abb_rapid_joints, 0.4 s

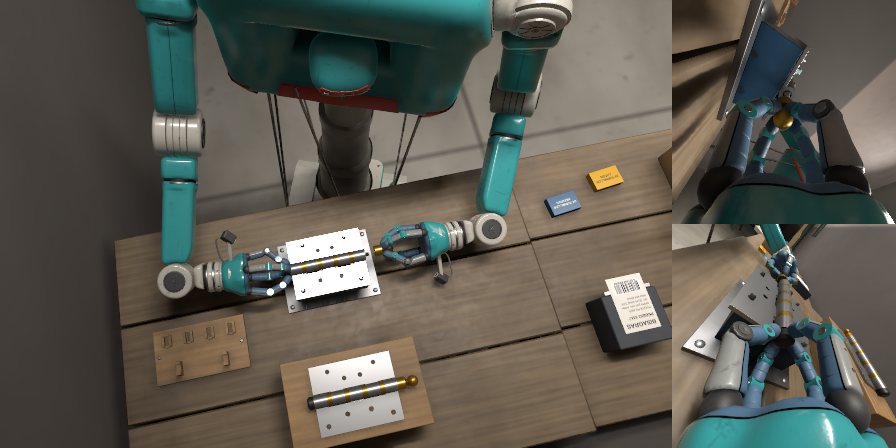R joints 27 6 -7 46 92 -96 -19, 397 -61 932, -27 96 -10, 96 27 -1, 16, tips 0 -14 122, 15 0 122, 0 15 122, -15 0 122. L joints -14 13 -8 89 108 -67 148, 315 136 930, 35 -94 0, 90 34 25, 10, tips 0 11 121, 13 0 122, 0 -12 122, -11 0 121. Torso joints 620. Base. Camera 619 85 1943, -32 -6 -95, -17 99 0
T_ROB_R: MoveAbsJ [26.8,5.8,-6.9,46.4,92.3,-95.6,-19.0], vmax, fine, tool0;
T_ROB_R: g_MoveTo 16.3;
T_ROB_R: Set_thumb [0.0,-14.4,121.5];
T_ROB_R: Set_index [14.9,0.0,121.6];
T_ROB_R: Set_middle [0.0,15.4,121.9];
T_ROB_R: Set_ring [-14.9,0.0,121.7];
T_ROB_L: MoveAbsJ [-13.7,12.9,-7.9,89.1,108.4,-66.5,148.1], vmax, fine, tool0;
T_ROB_L: g_MoveTo 9.8;
T_ROB_L: Set_thumb [0.0,11.3,121.2];
T_ROB_L: Set_index [12.8,0.0,121.6];
T_ROB_L: Set_middle [0.0,-11.9,121.6];
T_ROB_L: Set_ring [-11.1,0.0,121.4];
Set_torso [620.3];
Set_base [0.0,0.0,0.0];

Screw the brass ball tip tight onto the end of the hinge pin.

T_ROB_R: MoveAbsJ [26.6,5.5,-7.0,46.9,92.1,-95.2,-18.7], vmax, fine, tool0;
T_ROB_R: g_MoveTo 1.5;
T_ROB_R: Set_thumb [0.0,7.6,107.6];
T_ROB_R: Set_index [-16.1,0.0,98.7];
T_ROB_R: Set_middle [0.0,-16.0,98.6];
T_ROB_R: Set_ring [15.4,0.0,98.5];
T_ROB_L: MoveAbsJ [-13.2,12.6,-8.1,88.9,108.2,-66.2,148.4], vmax, fine, tool0;
T_ROB_L: g_MoveTo 0.0;
T_ROB_L: Set_thumb [0.0,-6.8,108.3];
T_ROB_L: Set_index [-8.2,4.0,109.5];
T_ROB_L: Set_middle [2.0,11.1,105.6];
T_ROB_L: Set_ring [5.9,4.0,112.3];
Set_base [0.1,0.0,0.0];
